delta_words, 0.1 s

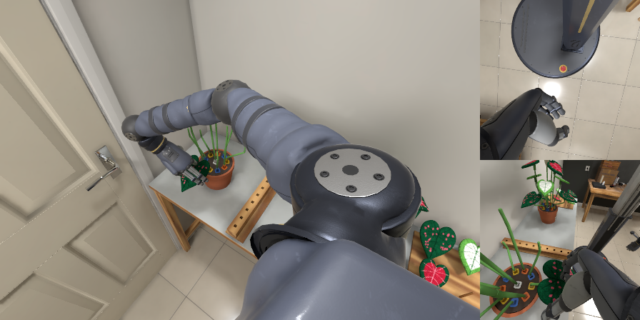R -161 600 511, 20 88 44, 73 16 -66, 77, tips 15 -13 123, 20 35 72, 4 123 122, -14 119 117, -19 34 62. L -51 1042 -416, 22 59 -78, 9 -80 -59, 21, tips 15 -29 124, 21 -64 125, 4 -65 125, -12 -65 122, -28 -67 109. Base. Head -56 49. Camera 1636, 0 75 66, 100 0 0

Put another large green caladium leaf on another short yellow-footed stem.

R right 2 up 31 near 10 tipnear 1 cw 1 tipleft 1 open 1t500500500i500500500m500500501r500500500l500501500 L right 0 open 1t500500500i500500500m500500501l500500500
